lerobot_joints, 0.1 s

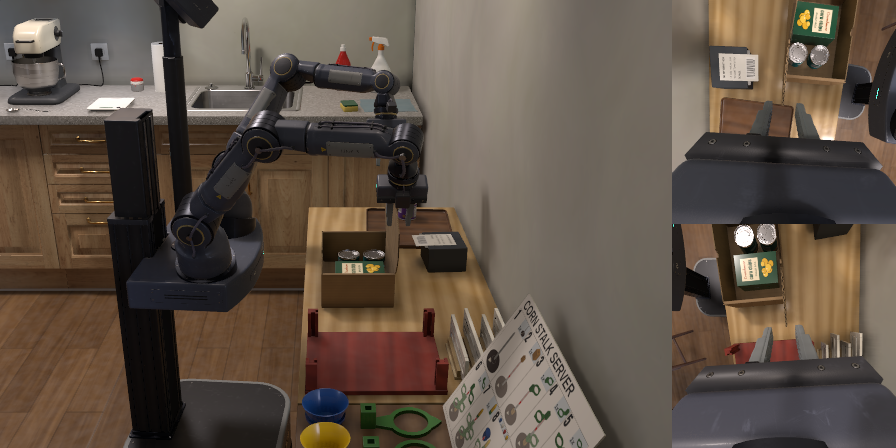R joints 5 36 -5 49 4 97 -103, 559 -285 278, -3 37 -93, 100 8 0, 32. L joints 14 30 34 72 -15 80 -67, 525 150 278, 3 -37 -93, -100 -9 0, 33. Torso joints 476. Base. Camera 527 -1899 938, -6 92 -39, 100 7 0
{"right_j1.pos": 5.5, "right_j2.pos": 35.9, "right_j3.pos": -4.7, "right_j4.pos": 49.2, "right_j5.pos": 4.2, "right_j6.pos": 97.0, "right_j7.pos": -103.4, "right_grip.pos": 29, "left_j1.pos": 13.7, "left_j2.pos": 29.6, "left_j3.pos": 33.6, "left_j4.pos": 72.3, "left_j5.pos": -14.7, "left_j6.pos": 80.3, "left_j7.pos": -67.1, "left_grip.pos": 30, "t1.pos": 476.2, "forward.pos": 0.0, "left.pos": 0.0, "turn_left.pos": 0.0}

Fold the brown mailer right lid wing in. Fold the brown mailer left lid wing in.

{"right_j1.pos": 5.2, "right_j2.pos": 35.7, "right_j3.pos": -4.5, "right_j4.pos": 53.9, "right_j5.pos": 4.1, "right_j6.pos": 92.5, "right_j7.pos": -103.3, "right_grip.pos": 29, "left_j1.pos": 13.8, "left_j2.pos": 30.5, "left_j3.pos": 33.2, "left_j4.pos": 75.4, "left_j5.pos": -15.3, "left_j6.pos": 76.2, "left_j7.pos": -67.0, "left_grip.pos": 30, "t1.pos": 476.2, "forward.pos": 0.1, "left.pos": 0.1, "turn_left.pos": 0.0}
